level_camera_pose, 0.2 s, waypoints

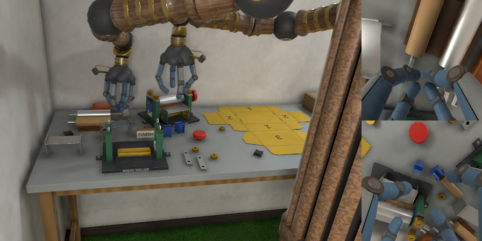R 6 405 1187, 0 100 1, -98 1 -20, 54, tips 0 -37 179, 67 0 178, 0 37 179, -67 0 179. L -238 519 1241, -6 97 -24, -97 0 25, 14, tips 0 17 179, 17 0 178, 0 -17 179, -17 0 179. Base. Camera 594, 3 41 91, 100 -6 0
R501601547500600501402501480054t500500500i500500500m500500500r500500500 L440630560494597476403500525014t500500500i500500500m500500500r500500500 B500500500

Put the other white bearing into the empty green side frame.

R501601547500600500402500480055i501500500m500501500 L441629563494598479401498516028t500509500i509500500m500491500r492500500 B500499500
